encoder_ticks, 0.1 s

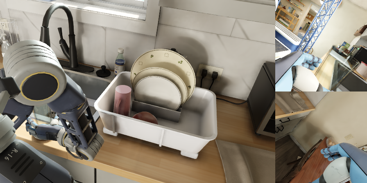R joints -34 -6 8 98 -27 61 50, 542 101 308, 0 0 -100, 100 0 0, 81, tips 13 -10 103, 18 89 104, 3 90 105, -11 90 102. L joints 37 36 -13 130 125 -87 70, 232 464 78, -69 72 -10, 72 69 0, 81, tips 12 8 104, 18 -86 105, 3 -86 106, -10 -86 102. Torso joints 487. Camera 664 -17 598, -18 82 -54, 96 28 10
1657,1985,2141,3165,1743,2745,2620,81,13,-10,103,18,89,104,3,90,105,-11,90,102,2470,2458,1899,3526,3472,1056,2843,81,12,8,104,18,-86,105,3,-86,106,-10,-86,102,487

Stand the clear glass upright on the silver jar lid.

1657,1985,2141,3165,1743,2745,2620,81,13,-10,103,18,89,104,3,90,105,-11,90,102,2443,2448,1913,3528,3506,1033,2846,81,12,8,104,18,-86,105,3,-87,106,-10,-87,102,487
